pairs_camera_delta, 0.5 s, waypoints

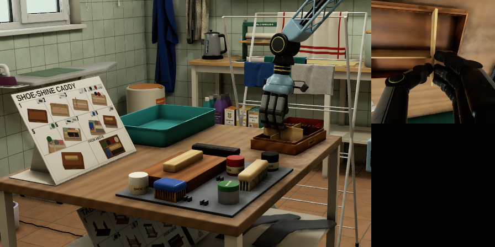R 323 -2 2074, -9 99 15, -57 7 -82, 0, tips 0 -12 175, 30 9 177, 0 9 178, -30 9 177. Base. Camera 1408, -2 -98 -22

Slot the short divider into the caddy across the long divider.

position x=-2 y=+4 z=+4 rotation rx=-1.8 ry=+0.4 rz=-1.7 thumb thumb_x=+0 thumb_y=+28 thumb_z=-16 index index_x=+0 index_y=-16 index_z=-8 middle middle_x=+0 middle_y=-16 middle_z=-8 ring ring_x=+0 ring_y=-14 ring_z=-7 | base forward=+0 left=+0 turn_left=+0.0
